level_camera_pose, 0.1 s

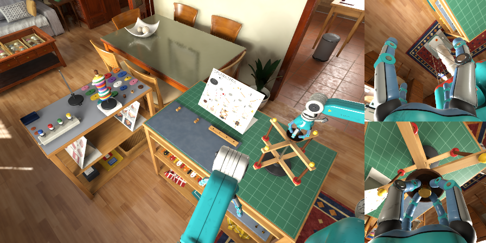R 555 826 624, 0 100 1, -74 1 -68, 28, tips 0 -21 123, 21 0 123, 0 21 123, -21 0 123. L 103 641 237, 0 100 0, 67 0 74, 126, tips 0 73 123, 73 0 123, 0 -73 123, -73 0 123. Base. Camera 1133, -2 76 65, 100 2 0
R639706406500600501426501432028t500500500i500500500m500500500r500500500 L526660309500600500567500574126t500500500i500500500m500500500r500500500 B500500500

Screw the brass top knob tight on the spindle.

R639707406499600501464501407028i499500500
